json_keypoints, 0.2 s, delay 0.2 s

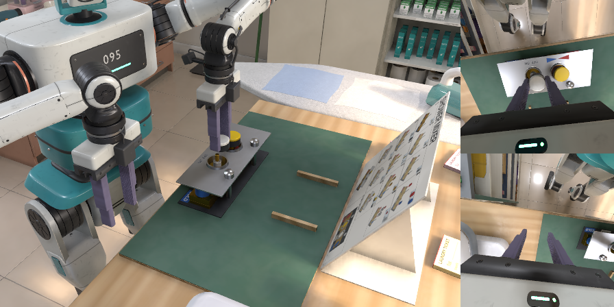R 374 -205 172, 0 0 -100, -21 98 0, 56. L 347 132 142, 0 1 -100, -21 98 1, 43. Base. Camera 944 -594 762, -50 65 -57, 79 62 0
{"right": {"points": [374.3, -204.3, 292.4, 381.9, -242.2, 172.6, 366.2, -167.5, 172.3]}, "left": {"points": [346.8, 130.9, 261.6, 340.6, 163.1, 142.0, 353.6, 101.7, 141.3]}, "base": [0.0, 0.0, 0.000]}

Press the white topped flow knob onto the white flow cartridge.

{"right": {"points": [373.9, -204.0, 292.7, 381.6, -241.8, 172.8, 365.8, -167.1, 172.6]}, "left": {"points": [346.4, 120.0, 257.6, 341.4, 145.9, 137.6, 352.3, 94.2, 137.7]}}
